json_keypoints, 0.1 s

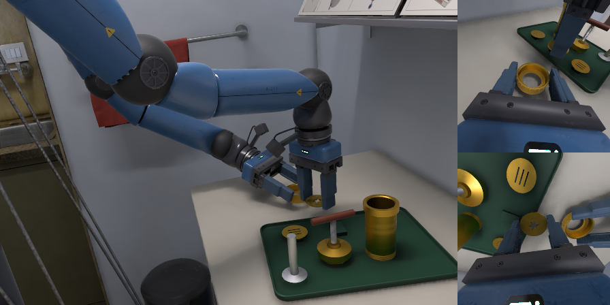R 569 -46 858, 0 -1 -100, -41 91 -1, 48. L 559 50 838, 56 -75 -34, -80 -60 -1, 59. Base. Camera 290 -717 1245, 15 92 -35, 97 -21 -13
{"right": {"points": [568.3, -44.9, 977.8, 582.6, -76.8, 858.0, 554.5, -14.4, 857.6]}, "left": {"points": [491.5, 140.5, 879.0, 527.6, 26.5, 838.0, 590.9, 73.8, 838.5]}, "base": [0.0, 0.0, 0.000]}

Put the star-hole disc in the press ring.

{"right": {"points": [561.4, -16.3, 986.4, 576.1, -44.9, 866.6, 547.2, 11.1, 866.3]}, "left": {"points": [488.5, 131.7, 873.6, 519.7, 17.9, 832.7, 578.1, 54.8, 833.1]}, "base": [0.1, 0.0, 0.000]}
